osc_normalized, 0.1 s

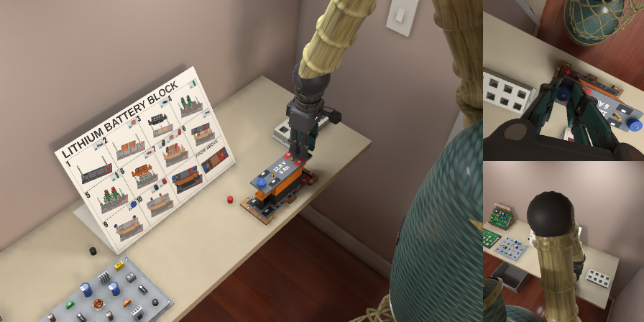R 492 -233 974, 0 0 -100, 18 98 0, 24. Camera 238 683 1964, 28 -60 -75, -91 -42 0

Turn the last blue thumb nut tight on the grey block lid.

[0.001, 0.000, 0.022, -0.004, 0.012, 0.272, 0.41]
